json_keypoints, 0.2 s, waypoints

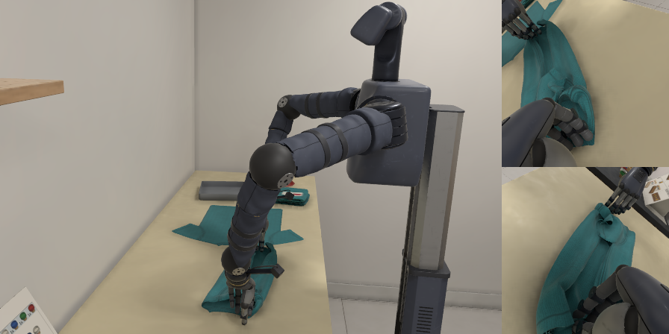R 401 -172 39, 0 -2 -100, 4 100 -2, 0, tips 15 39 124, 21 52 126, 3 49 124, -13 47 121, -27 49 109. L 383 238 17, 0 8 -100, -1 100 8, 33, tips 15 -23 124, 21 -70 125, 4 -71 125, -12 -72 121, -27 -74 109. Base. Camera 203 1395 726, 15 -96 -24, -99 -16 3
{"right": {"points": [401.7, -169.3, 159.0, 401.1, -181.5, 39.2, 401.9, -161.5, 38.8], "thumb": [14.9, 39.3, 124.3], "index": [21.1, 52.2, 125.9], "middle": [3.3, 49.4, 124.4], "ring": [-12.8, 47.3, 121.2], "little": [-27.2, 48.8, 109.0]}, "left": {"points": [382.4, 229.0, 137.0, 382.4, 264.7, 19.4, 382.8, 211.8, 15.3], "thumb": [15.0, -22.7, 124.3], "index": [20.8, -70.5, 125.3], "middle": [4.0, -71.0, 124.8], "ring": [-12.3, -71.8, 121.5], "little": [-27.3, -73.8, 109.1]}, "base": [0.0, 0.0, 0.000]}

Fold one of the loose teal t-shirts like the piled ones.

{"right": {"points": [403.3, -158.2, 181.7, 402.4, -172.8, 62.1, 403.2, -152.6, 61.4], "thumb": [19.1, 69.3, 109.8], "index": [19.4, 34.2, 117.6], "middle": [4.8, 43.0, 121.5], "ring": [-12.7, 47.1, 121.1], "little": [-27.1, 48.7, 109.0]}, "left": {"points": [382.8, 229.9, 134.3, 382.9, 266.3, 16.9, 383.4, 213.4, 12.6], "thumb": [15.4, -22.0, 123.6], "index": [20.7, -70.5, 125.5], "ring": [-12.3, -71.8, 121.4], "little": [-27.5, -73.3, 108.7]}}
